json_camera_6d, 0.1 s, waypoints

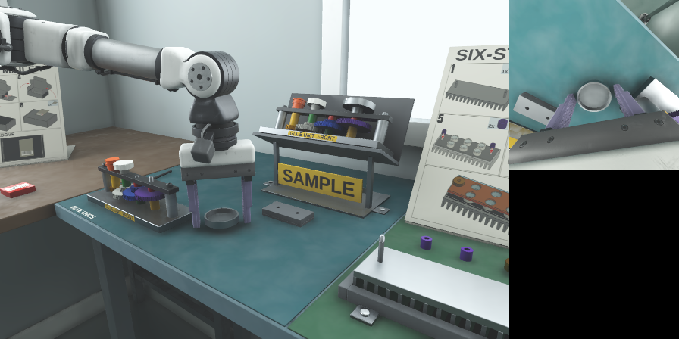R -53 76 596, 4 95 30, -99 7 -11, 70. Base. Camera 269, -4 -95 -30
{"arm": {"position": [-0.053, 0.076, 0.596], "rotation": [0.126, 0.294, -0.947, -0.991, 0.074, -0.108], "gripper": 0.070}, "base": [0.000, 0.000, 0.000]}

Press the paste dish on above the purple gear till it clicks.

{"arm": {"position": [-0.053, 0.076, 0.596], "rotation": [0.124, 0.300, -0.946, -0.991, 0.079, -0.105], "gripper": 0.030}, "base": [0.000, 0.000, 0.000]}
